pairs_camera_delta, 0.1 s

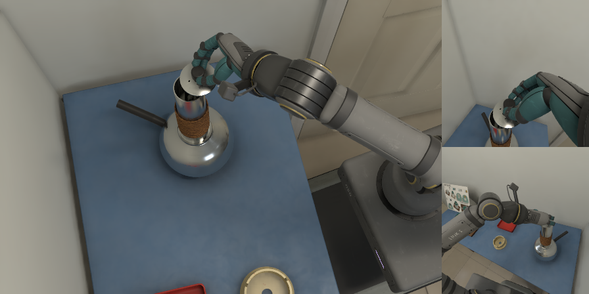R -31 -119 927, -62 31 72, -12 -95 30, 16, tips 13 24 104, 18 53 105, 3 51 105. Base. Camera 1225, -1 -31 -95

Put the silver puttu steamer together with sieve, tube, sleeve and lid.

position x=-16 y=+6 z=+11 rotation rx=+0.1 ry=+0.0 rz=-0.1 grip=-15 thumb thumb_x=+1 thumb_y=+10 thumb_z=-3 index index_x=+0 index_y=-8 index_z=-3 middle middle_x=+0 middle_y=-3 middle_z=-1 | base forward=+0 left=+0 turn_left=+0.0
